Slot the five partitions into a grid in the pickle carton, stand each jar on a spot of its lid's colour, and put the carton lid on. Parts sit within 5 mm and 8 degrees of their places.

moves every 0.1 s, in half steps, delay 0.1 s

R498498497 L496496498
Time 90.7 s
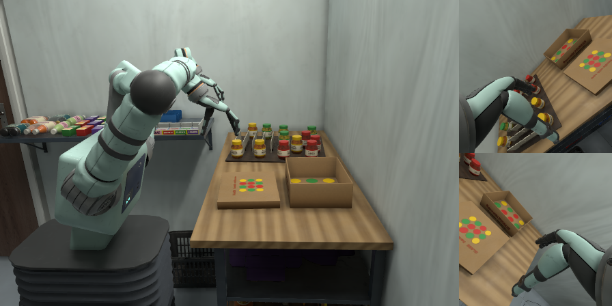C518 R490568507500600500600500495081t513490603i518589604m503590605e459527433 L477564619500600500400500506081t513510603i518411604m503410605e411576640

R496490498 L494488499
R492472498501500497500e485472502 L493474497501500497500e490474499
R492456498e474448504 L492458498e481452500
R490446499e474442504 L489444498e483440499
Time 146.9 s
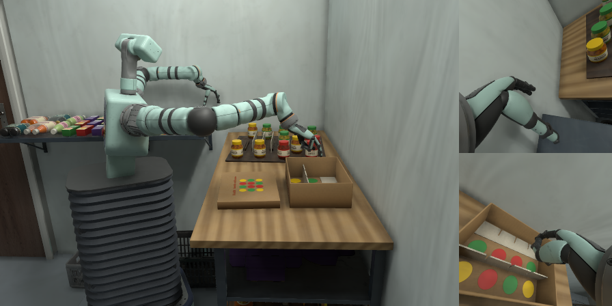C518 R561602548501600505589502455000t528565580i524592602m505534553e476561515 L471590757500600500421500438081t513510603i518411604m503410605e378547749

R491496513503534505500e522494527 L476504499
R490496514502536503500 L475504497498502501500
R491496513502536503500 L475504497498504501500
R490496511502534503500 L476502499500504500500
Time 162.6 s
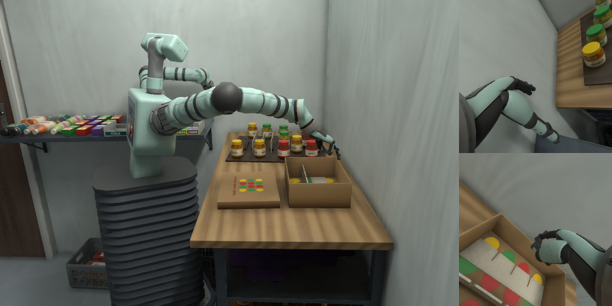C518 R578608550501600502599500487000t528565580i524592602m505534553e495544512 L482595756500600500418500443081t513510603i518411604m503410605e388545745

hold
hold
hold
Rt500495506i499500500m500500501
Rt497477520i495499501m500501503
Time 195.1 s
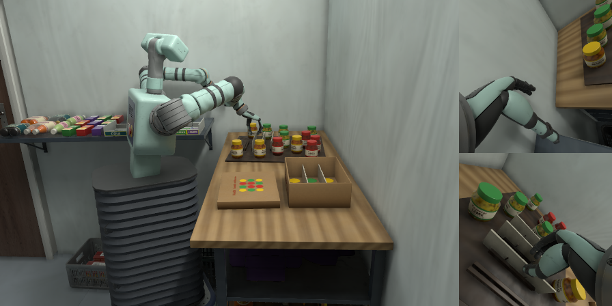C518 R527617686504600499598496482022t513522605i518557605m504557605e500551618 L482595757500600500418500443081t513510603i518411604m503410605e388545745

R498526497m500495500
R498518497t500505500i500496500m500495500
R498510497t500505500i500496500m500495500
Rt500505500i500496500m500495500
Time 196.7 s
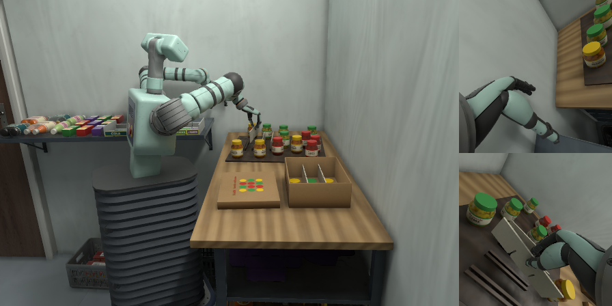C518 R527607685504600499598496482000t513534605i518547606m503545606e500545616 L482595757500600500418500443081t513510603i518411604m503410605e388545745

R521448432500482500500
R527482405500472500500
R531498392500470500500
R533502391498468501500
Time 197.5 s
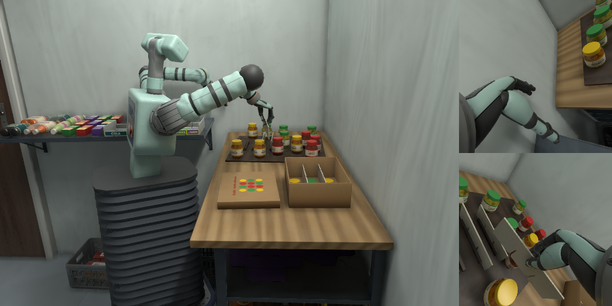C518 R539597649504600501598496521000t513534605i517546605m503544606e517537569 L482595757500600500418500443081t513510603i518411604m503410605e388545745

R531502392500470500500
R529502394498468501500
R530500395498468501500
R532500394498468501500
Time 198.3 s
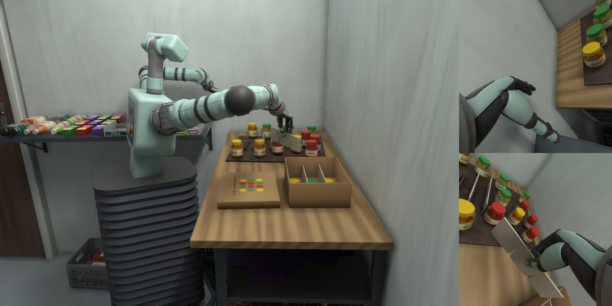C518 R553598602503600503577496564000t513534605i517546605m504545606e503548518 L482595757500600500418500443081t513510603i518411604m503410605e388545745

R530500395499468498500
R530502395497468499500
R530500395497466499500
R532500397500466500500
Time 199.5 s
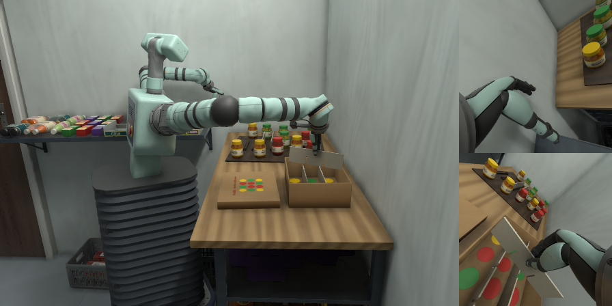C518 R570600548501600504530496595000t513534605i517546605m504545606e494552508 L482595756500600500418500443081t513510603i518411604m503410605e388545745

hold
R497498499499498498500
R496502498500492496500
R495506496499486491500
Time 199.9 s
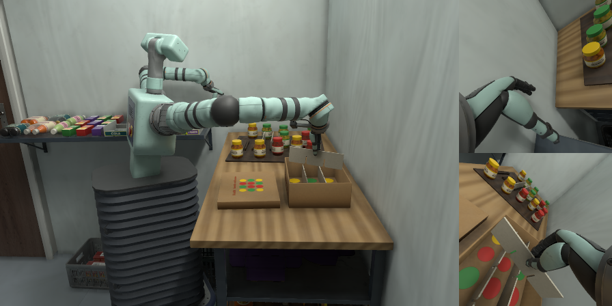C518 R570600548502600504528496596000t513534605i517546605m504545606e494553508 L482595756500600500418500443081t513510603i518411604m503410605e388545745

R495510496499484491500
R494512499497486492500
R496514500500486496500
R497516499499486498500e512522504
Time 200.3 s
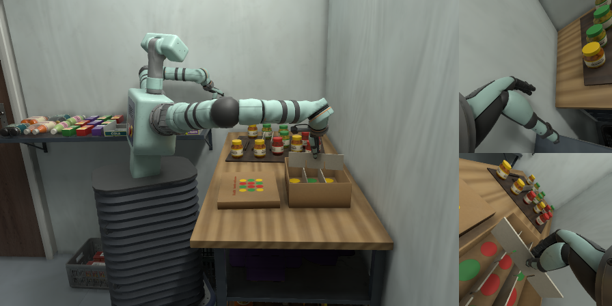C518 R570603548508600503517496598000t513534605i517546605m504545606e494553508 L482595756500600500418500443081t513510603i518411604m503410605e388545745

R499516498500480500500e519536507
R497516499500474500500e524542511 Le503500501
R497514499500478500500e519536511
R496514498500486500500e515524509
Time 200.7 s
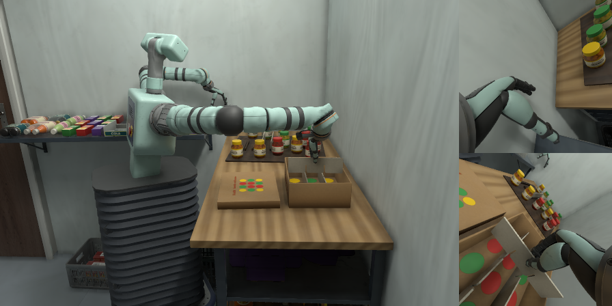C518 R570607548507600504501496600000t513534605i517546605m504545606e498560509 L482595756500600500418500443081t513510603i518411604m503410605e388545745

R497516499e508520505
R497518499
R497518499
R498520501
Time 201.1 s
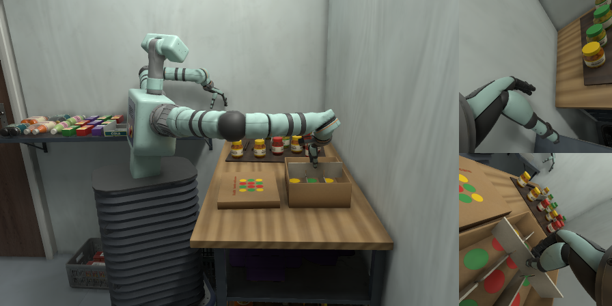C518 R570612547507600505496495600000t513534605i517546605m504545606e499564510 L482595756500600500418500443081t513510603i518411604m503410605e388546745

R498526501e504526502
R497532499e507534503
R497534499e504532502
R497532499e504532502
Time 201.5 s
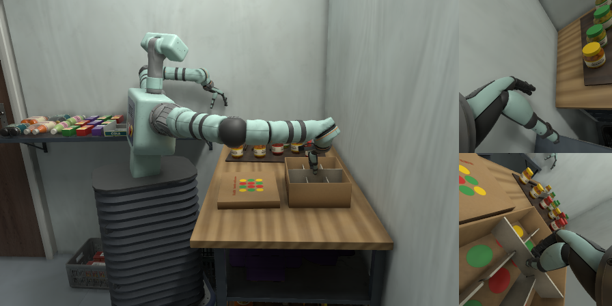C518 R570618548507600505496495600000t513534605i517546605m504545606e499569510 L482594756500600500418500443081t513510603i518411604m503410605e388545745

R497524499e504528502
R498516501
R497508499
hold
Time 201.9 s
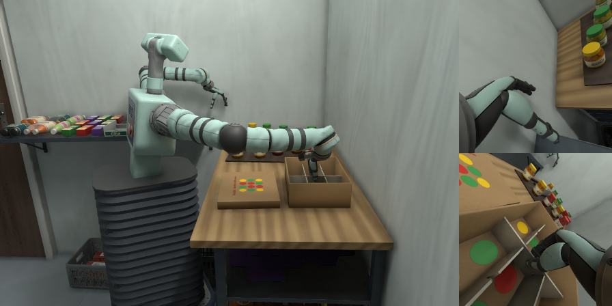C518 R570624548507600505496495600000t513534605i517546605m504545606e499574510 L482595756500600500418500443081t513510603i518411604m503410605e388545745

hold
Rt500506498
Rm500497499
Rt500503499i500498499m500499499
Rt499500500i500501500m500501500
Rt500499500e505514504
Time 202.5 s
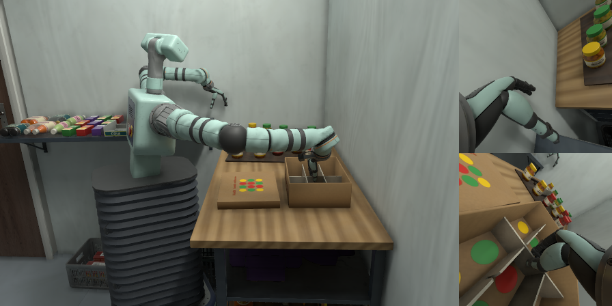C518 R570624548507600505496496600000t513534605i517546605m504545606e499574510 L482595756500600500418500443081t513510603i518411604m503410605e388545745

Rt500498500i500502500m500502500
Rt500498500i500502500m500502500
Rt500496500i500504500m500504500
R498480501t500491500i500509500m500510500
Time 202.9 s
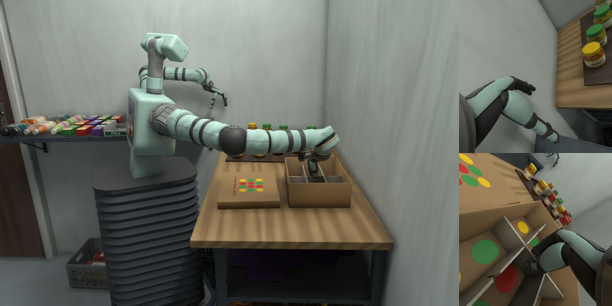C518 R570624547507600505496496600003t513532605i517548605m504547606e499576510 L482595756500600500418500443081t513510603i518411604m503410605e388545745

R498454501t500491500
R497436502i500505500m500507499
R495426503
R491430523500506500500
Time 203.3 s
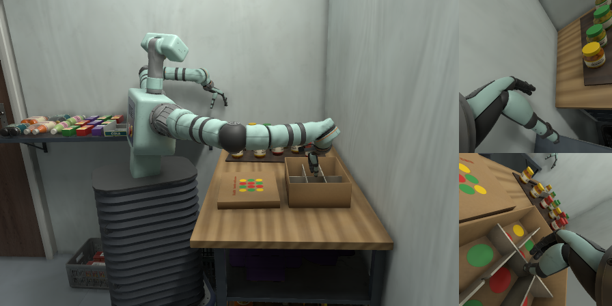C518 R570616548507600505497496600021t513523605i517556605m504556606e499572510 L482595756500600500418500443081t513510603i518411604m503410605e388545745

R487440551501516502500
R482460573501526502500
R477482586501532502500
R475496592503534501500
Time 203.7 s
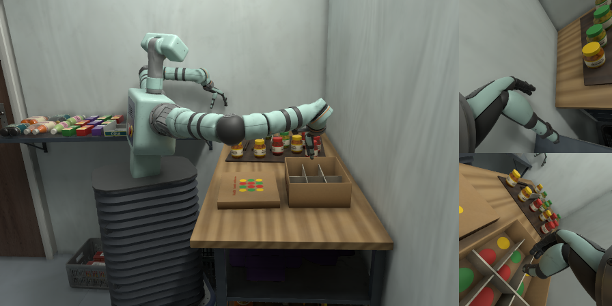C518 R567604558507600503508496600022t513522605i517556605m504557605e497566508 L482595756500600500418500443081t513510603i518411604m503410605e388545745

R478498592503536501500
R478498592503536501500
R476498593503536501500
R476498593503536501500
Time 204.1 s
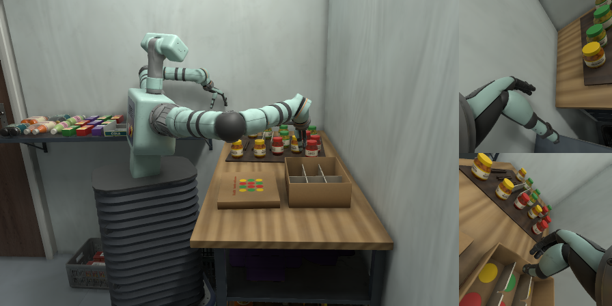C518 R563604578507600502535496594022t513522605i517556605m504557605e497564508 L482595756500600500418500443081t513510603i518411604m503410605e388545745

R476498593503536501500
R475498592503534501500
R477498591503536501500
R478498592503536501500
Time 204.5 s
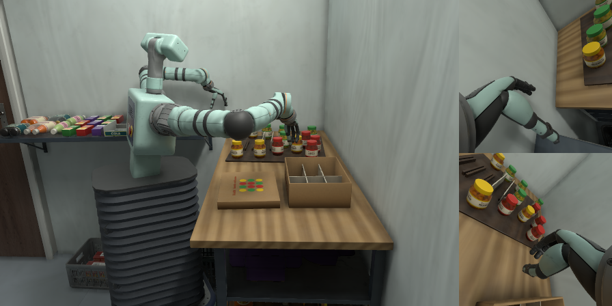C518 R558604599507600501558495581022t513522605i517556605m504557605e504565515 L482595756500600500418500443081t513510603i518411604m503410605e388545745

R478496592503536501500
R477496591503536501500
R477496591503536501500
R477496591503536501500
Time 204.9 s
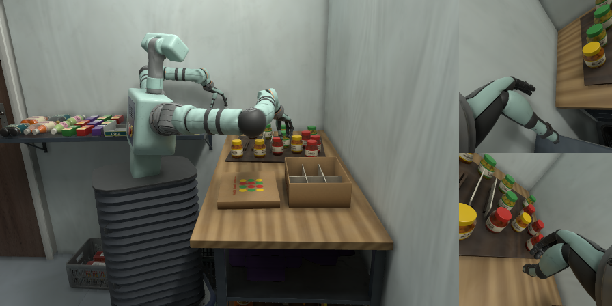C518 R553604619506600500578495562022t513522605i517556605m504557605e516567532 L482595757500600500418500443081t513510603i518411604m503410605e388545745

R476498589501536502500
R476498589501536502500
R477498591503536501500
R477496591503536501500
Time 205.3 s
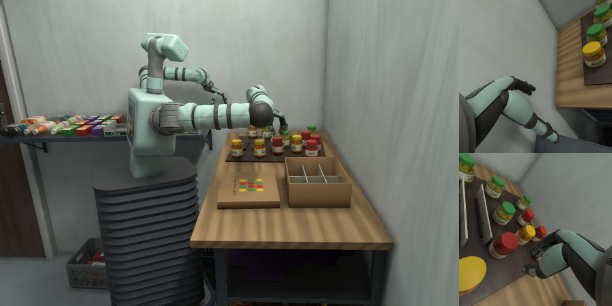C518 R548604640505600499592496538022t513522605i517556605m504557605e523565556 L482595757500600500418500443081t513510603i518411604m503410605e388545745

R476496589503536501500
R476496589502536499500
R476496589502536499500
R478498588503534501500
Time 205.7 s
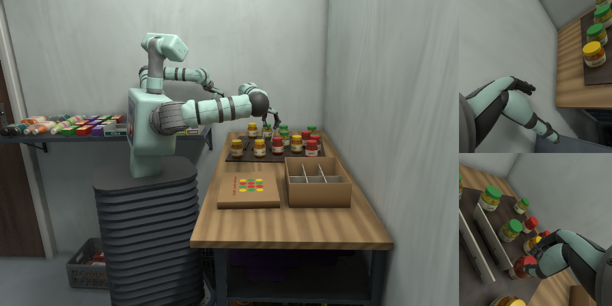C518 R543604661504600499599496511022t513522605i517556605m504557605e521561583 L482595757500600500418500443081t513510603i518411604m503410605e388545745

R478500588503534501500
R481522574503528501500
R484548553504518500500e455526574
R492556529504510500500e470528543
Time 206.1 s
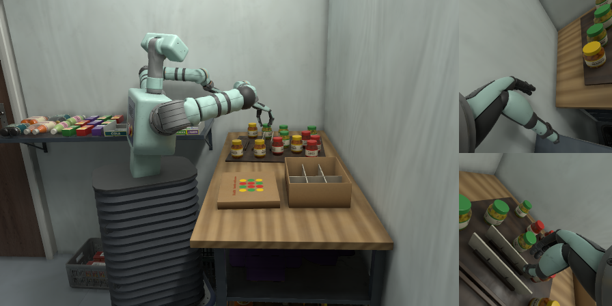C518 R539606680503600498599496486022t513522605i517556605m504557605e510560608 L482595757500600500418500443081t513510603i518411604m503410605e388545745

R499546506e489526516
R500528496e499522506
R500510496
hold
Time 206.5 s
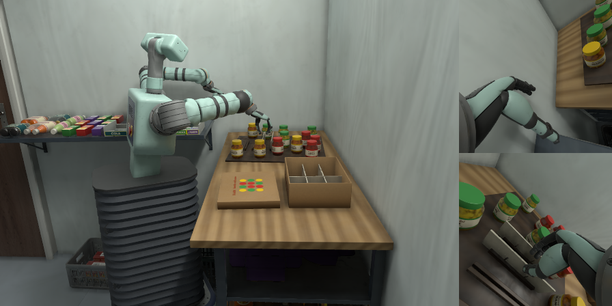C518 R538617684503600499598496482022t513522605i517556605m504557605e507565614 L482595757500600500418500443081t513510603i518411604m503410605e388545745

hold
R498496497
hold
R498500497t500506500i500496500m500497500
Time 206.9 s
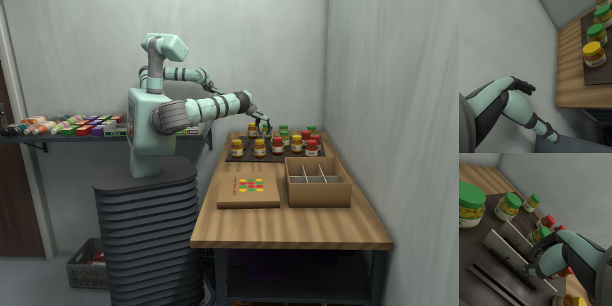C518 R538617684504600499598496482022t513522605i517556605m504557605e507566613 L482595757500600500418500443081t513510603i518411604m503410605e388545745

R498512497t500507500i500495500m500495500
R498522494498498501500i500495500
R498522494t500506500i500495500m500495500
R498516497t500506500i500495500m500495500
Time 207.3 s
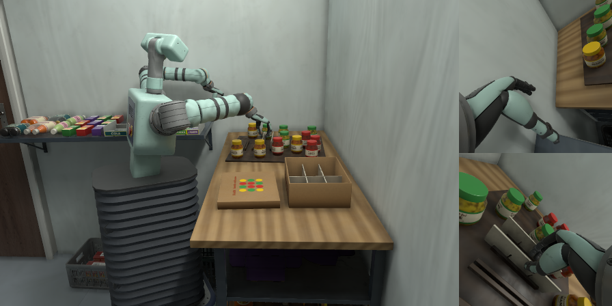C518 R538621684503600499598497483012t513528605i517552605m504553605e507567613 L482595757500600500418500443081t513510603i518411604m503410605e388545745

R498508497t500506500i500495500m500495500
R498500497502502499500t500506500i500494500m500495500
Ri500494500m500495500
R498496497500500500500t500501499i500499499m500495500
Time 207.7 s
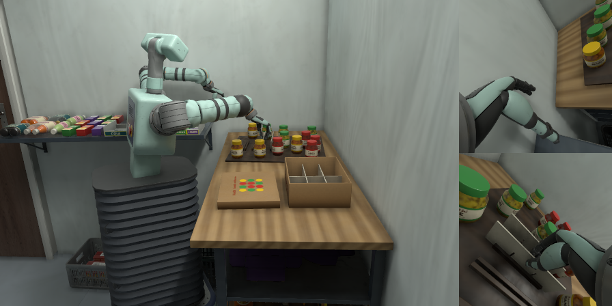C518 R538623684503600499598497482001t513534605i517547606m504547605e507569614 L482595757500600500418500443081t513510603i518411604m503410605e388545745

Rt500506497i500497498m500499499
Rt501510497i500496498
Rt501510497
R498488497t501508498
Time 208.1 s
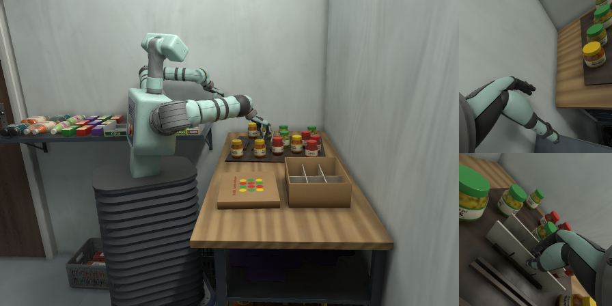C518 R538623684503600499598497482000t513534605i518546606m504547605e507569614 L482595757500600500418500443081t513510603i518411604m503410605e388545745

R498464497m500498499
R498438497
R499418498
R500412493500498500500
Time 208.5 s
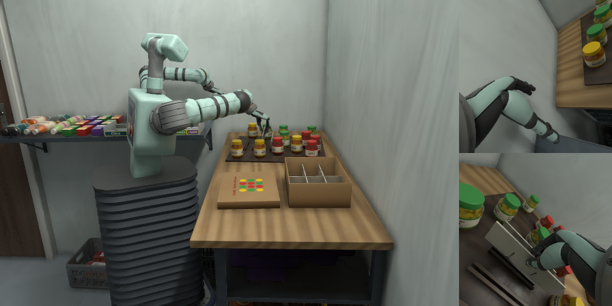C518 R538614684503600499598497482000t513535605i518546606m504547605e507565613 L482595757500600500418500443081t513510603i518411604m503410605e388545745

R502410480500496500500
R506422458500492500500
R514454425500482500500
R518484398500474500500
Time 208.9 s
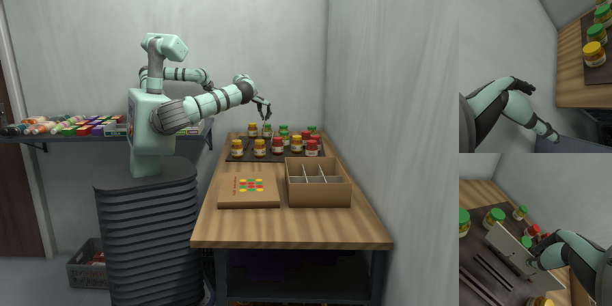C518 R539596678504600499599496488000t513535605i518546606m504547605e510555607 L482595757500600500418500443081t513510603i518411604m503410605e388545745

R521498387498472501500
R522502389498472501500
R518502391499470503500
R518502391499470503500
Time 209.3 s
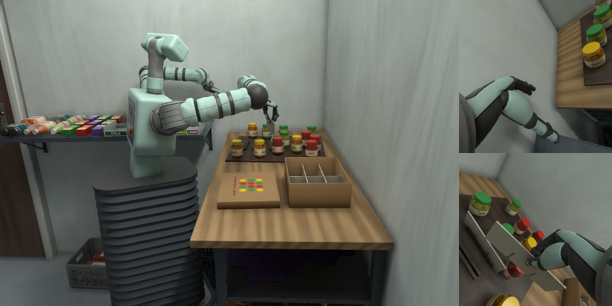C518 R544596654504600500599496509000t513535605i518546606m504547605e521555580 L482595756500600500418500443081t513510603i518411604m503410605e388545745

R520502390498470501500
R520502390498470501500
R520502390500470500500
R520502390500472500500
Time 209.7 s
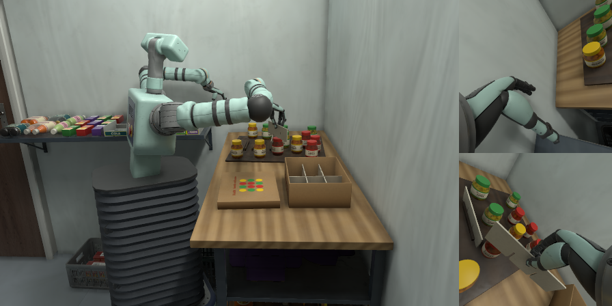C518 R548597631504600501595496532000t513535605i518546606m504547605e522560551 L482595757500600500418500443081t513510603i518411604m503410605e388545745

R520502390498472501500
R519500393498470501500
R519500393500470500500
R521500392500470500500
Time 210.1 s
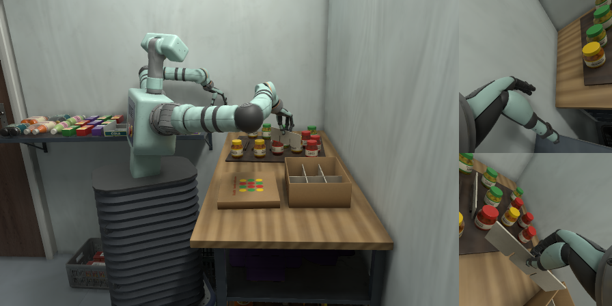C518 R553597607503600502585496553000t513535605i518546606m504547605e511562525 L482595757500600500418500443081t513510603i518411604m503410605e388545745

R521500392498470501500
R519500393498470501500
R520500394500472500500
R520500394500470500500
